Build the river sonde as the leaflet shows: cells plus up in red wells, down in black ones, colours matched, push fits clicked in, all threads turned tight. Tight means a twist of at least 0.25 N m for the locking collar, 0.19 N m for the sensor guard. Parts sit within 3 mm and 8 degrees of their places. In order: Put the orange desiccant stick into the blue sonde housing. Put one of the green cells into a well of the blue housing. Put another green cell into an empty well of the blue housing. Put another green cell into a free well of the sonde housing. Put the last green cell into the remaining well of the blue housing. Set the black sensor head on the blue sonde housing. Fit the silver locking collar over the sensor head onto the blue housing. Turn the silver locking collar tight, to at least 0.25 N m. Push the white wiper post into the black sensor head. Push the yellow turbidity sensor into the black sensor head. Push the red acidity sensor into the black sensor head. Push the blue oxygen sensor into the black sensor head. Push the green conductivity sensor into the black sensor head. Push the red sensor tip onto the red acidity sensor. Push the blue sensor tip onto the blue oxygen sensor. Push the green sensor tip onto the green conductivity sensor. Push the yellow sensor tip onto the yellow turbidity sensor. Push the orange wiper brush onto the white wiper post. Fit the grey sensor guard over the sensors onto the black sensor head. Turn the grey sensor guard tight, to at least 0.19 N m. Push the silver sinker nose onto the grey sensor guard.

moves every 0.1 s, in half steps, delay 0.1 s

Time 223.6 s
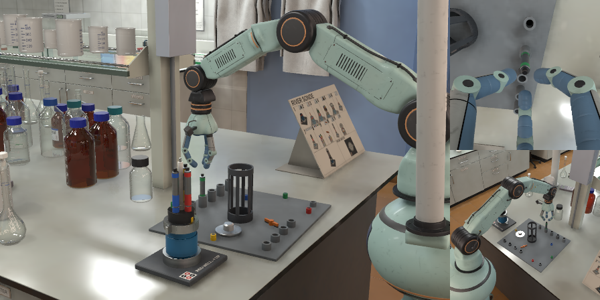C516 R481623657500600499437501578025t500479647i518511647m482510647e546525612

hold
R500500500
hold
R500502500
R500510500
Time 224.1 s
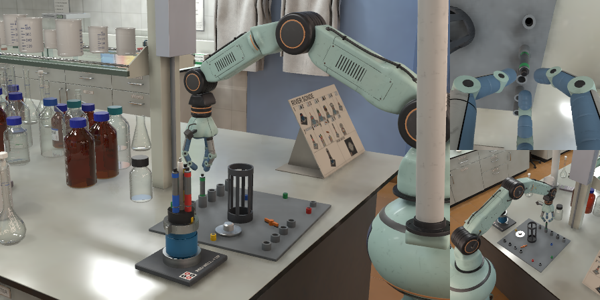C516 R481625658500600500437500578025t500479647i518511647m482510647e545526612

R502520501
R502530501
R500534500
R500528500500502500500
